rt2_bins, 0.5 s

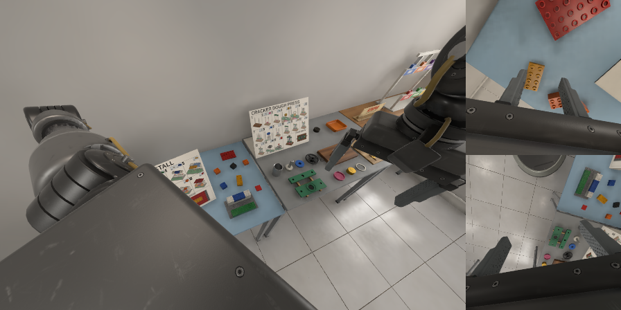R 384 -50 550, 0 0 -100, 0 100 0, 110. L 22 794 67, 0 0 -100, 3 -100 0, 51. Base. Camera 111 49 805, 50 40 -77, 62 -78 0

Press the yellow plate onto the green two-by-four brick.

0 128 128 128 128 128 128 0 111 137 120 128 128 120 136 128 128 128
